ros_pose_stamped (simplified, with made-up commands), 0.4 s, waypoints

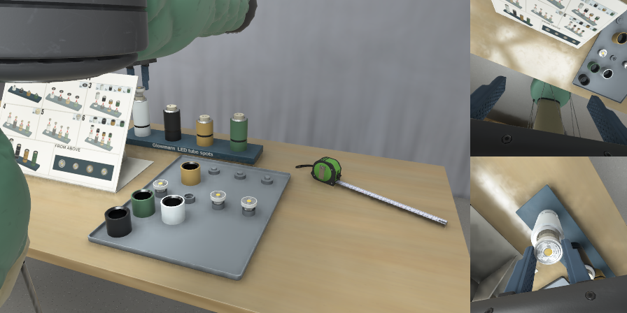R 983 86 181, 0 0 -100, 82 -58 0, 34. L 616 175 483, 0 0 -100, 0 -100 0, 110. Camera -150 -400 511, 89 14 -43, 16 -99 1
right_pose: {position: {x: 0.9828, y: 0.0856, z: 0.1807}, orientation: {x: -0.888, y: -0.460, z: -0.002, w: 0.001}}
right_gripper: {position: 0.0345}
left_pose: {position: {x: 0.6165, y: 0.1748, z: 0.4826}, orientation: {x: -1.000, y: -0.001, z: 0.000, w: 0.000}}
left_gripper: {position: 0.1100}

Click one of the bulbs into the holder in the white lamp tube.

right_pose: {position: {x: 0.9832, y: 0.0854, z: 0.1760}, orientation: {x: -0.888, y: -0.460, z: 0.000, w: 0.001}}
right_gripper: {position: 0.0236}
left_pose: {position: {x: 0.6186, y: 0.1749, z: 0.4818}, orientation: {x: -1.000, y: 0.000, z: 0.001, w: 0.000}}
